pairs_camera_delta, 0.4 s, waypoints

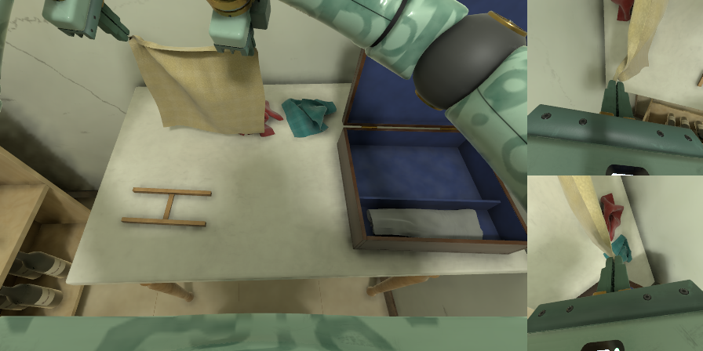R -27 -229 448, 11 5 99, 19 -98 3, 2. L -267 -268 473, 10 4 99, -19 98 -2, 1. Base. Head 0 58. Camera 566, 0 -53 -85

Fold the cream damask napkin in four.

R: grip=+1 | L: position x=+0 y=+0 z=+0 grip=+1 | base forward=+0 left=+0 turn_left=+0.0
